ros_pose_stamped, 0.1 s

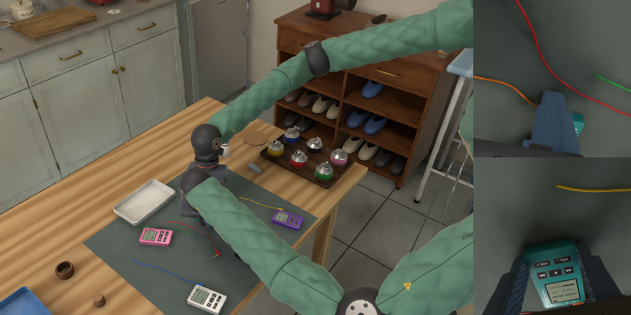R 843 -78 798, 2 18 -98, -100 10 0, 49. L 836 14 799, -3 -27 -96, 100 -10 -1, 0. Camera 702 814 1688, 4 -78 -63, -100 -5 -1
right_pose: {position: {x: 0.8426, y: -0.0779, z: 0.7979}, orientation: {x: -0.669, y: 0.738, z: 0.062, w: 0.068}}
right_gripper: {position: 0.0490}
left_pose: {position: {x: 0.8361, y: 0.0142, z: 0.7987}, orientation: {x: 0.734, y: 0.666, z: -0.103, w: 0.089}}
left_gripper: {position: 0.0000}

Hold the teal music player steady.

right_pose: {position: {x: 0.8426, y: -0.0783, z: 0.7973}, orientation: {x: -0.670, y: 0.736, z: 0.063, w: 0.069}}
right_gripper: {position: 0.0391}
left_pose: {position: {x: 0.8357, y: 0.0157, z: 0.7979}, orientation: {x: 0.733, y: 0.666, z: -0.104, w: 0.090}}
